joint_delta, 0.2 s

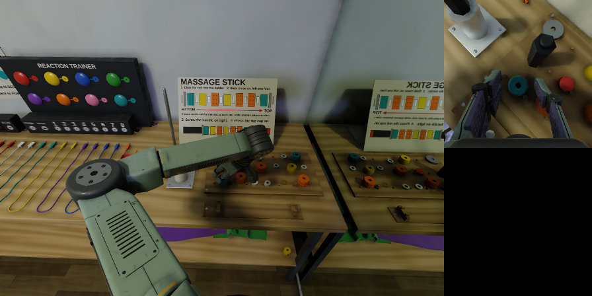R joints -60 88 93 117 121 99 70, 731 109 62, 28 40 -87, 82 -58 0, 52. Torso joints 617. Base. Head 11 42. Camera 238 17 624, 73 15 -67, 20 -98 0

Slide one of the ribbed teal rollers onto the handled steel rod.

R500496508499507496498494 E500500
